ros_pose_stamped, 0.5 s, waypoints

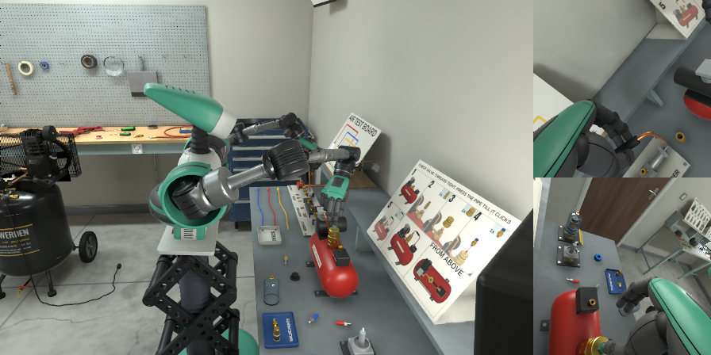R 483 -116 271, -1 -1 -100, -59 -81 1, 48, tips 15 15 124, 23 78 125, 6 78 125, -10 40 66, -22 39 60. L 453 226 321, 1 0 -100, -95 31 -1, 8, tips 16 -34 124, 24 -57 125, 6 -57 125, -10 -43 56, -22 -42 51. Base. Camera 184 -1119 818, 6 93 -37, 100 -6 0
right_pose: {position: {x: 0.4825, y: -0.1163, z: 0.2713}, orientation: {x: 0.952, y: -0.307, z: -0.002, w: 0.004}}
right_gripper: {position: 0.0480}
right_thumb: {thumb_x: 0.0153, thumb_y: 0.0152, thumb_z: 0.1241}
right_index: {index_x: 0.0235, index_y: 0.0779, index_z: 0.1252}
right_middle: {middle_x: 0.0060, middle_y: 0.0785, middle_z: 0.1253}
right_ring: {ring_x: -0.0100, ring_y: 0.0400, ring_z: 0.0662}
right_little: {little_x: -0.0217, little_y: 0.0394, little_z: 0.0597}
left_pose: {position: {x: 0.4534, y: 0.2263, z: 0.3211}, orientation: {x: -0.586, y: 0.810, z: -0.002, w: 0.004}}
left_gripper: {position: 0.0082}
left_thumb: {thumb_x: 0.0155, thumb_y: -0.0341, thumb_z: 0.1236}
left_index: {index_x: 0.0237, index_y: -0.0574, index_z: 0.1251}
left_middle: {middle_x: 0.0061, middle_y: -0.0573, middle_z: 0.1247}
left_ring: {ring_x: -0.0101, ring_y: -0.0431, ring_z: 0.0558}
left_little: {little_x: -0.0222, little_y: -0.0422, little_z: 0.0506}
base: {forward: 0.0000, left: 0.0000, turn_left: 0.000}

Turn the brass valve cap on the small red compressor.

right_pose: {position: {x: 0.4859, y: -0.0927, z: 0.2557}, orientation: {x: 0.895, y: -0.445, z: -0.001, w: 0.002}}
right_gripper: {position: 0.0478}
right_thumb: {thumb_x: 0.0153, thumb_y: 0.0156, thumb_z: 0.1243}
right_index: {index_x: 0.0236, index_y: 0.0777, index_z: 0.1253}
right_middle: {middle_x: 0.0060, middle_y: 0.0786, middle_z: 0.1254}
right_ring: {ring_x: -0.0100, ring_y: 0.0401, ring_z: 0.0664}
right_little: {little_x: -0.0210, little_y: 0.0393, little_z: 0.0596}
left_pose: {position: {x: 0.4444, y: 0.3350, z: 0.3046}, orientation: {x: -0.511, y: 0.860, z: -0.002, w: 0.002}}
left_gripper: {position: 0.0000}
left_thumb: {thumb_x: 0.0165, thumb_y: -0.0467, thumb_z: 0.1196}
left_index: {index_x: 0.0224, index_y: -0.0507, index_z: 0.1228}
left_middle: {middle_x: 0.0055, middle_y: -0.0515, middle_z: 0.1219}
left_ring: {ring_x: -0.0102, ring_y: -0.0432, ring_z: 0.0557}
left_little: {little_x: -0.0218, little_y: -0.0423, little_z: 0.0507}
base: {forward: -0.0001, left: 0.0001, turn_left: 0.000}
